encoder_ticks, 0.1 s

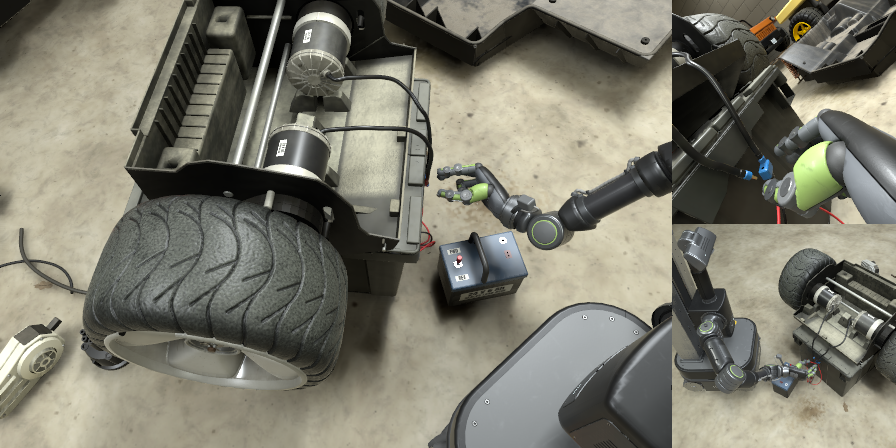R joints 94 65 36 116 -45 56 46, 522 -152 231, 69 71 -16, 70 -70 -10, 30, tips 16 28 113, 25 73 114, 7 75 114, -12 46 63, -26 44 57. Torso joints 121. Camera 172 295 1119, 42 -23 -88, -63 -77 -10
3121,2783,2460,3362,1531,2683,2574,30,16,28,113,25,73,114,7,75,114,-12,46,63,-26,44,57,121

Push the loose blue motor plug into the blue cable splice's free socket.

3100,2781,2455,3256,1309,2614,2800,33,16,25,113,25,76,114,7,75,114,-12,46,64,-26,44,59,122
